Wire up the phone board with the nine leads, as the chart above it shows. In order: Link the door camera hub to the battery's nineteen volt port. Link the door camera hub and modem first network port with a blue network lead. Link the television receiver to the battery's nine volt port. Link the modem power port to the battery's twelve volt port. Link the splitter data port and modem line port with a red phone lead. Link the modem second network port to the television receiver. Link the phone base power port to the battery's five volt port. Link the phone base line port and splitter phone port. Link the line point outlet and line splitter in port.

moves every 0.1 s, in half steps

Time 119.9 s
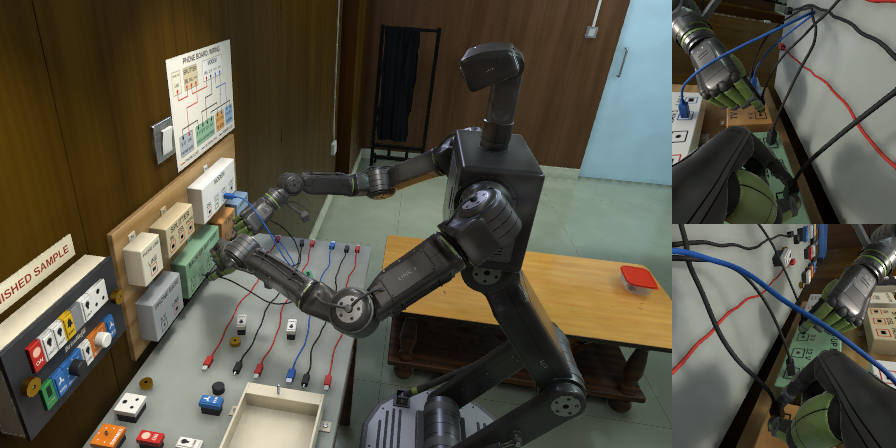C527 R437673562428568512482499402002t515536624i516560626m507544564r490542557l479542552e544645605 L430677516433573514482503402003t516467624i516442626m507455565r490458558l478459552e517647444

R494498500 L494496502
R496498499 L496498499
Ri501490497m500500501r500500501 L496498499
Rt500509497i501489496r499500500 Lt500492498i501508497
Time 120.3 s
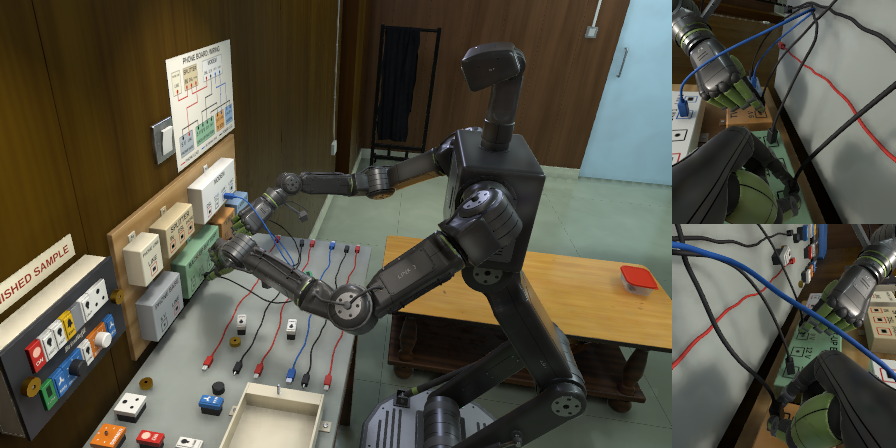C527 R436673562428568512482498402002t516536624i516560626m507544564r490542557l479542552e543645604 L429676516433573514482502402003t516466624i516442626m507455565r490458558l478459552e516646445

Rt500511497i502487496m500500499r500500499 Lt500491498i501510497m500500499r500499499
Rt500512496i502487495l500500499 Lt500490497i501511496l500500499
R499498503501500504500t500515495i502485495 L500498500501500504500t500487497i502513496m500500498r500499498
R501498502503500516500i502484495r500501499 L502500499503500516500t500486496i502514495
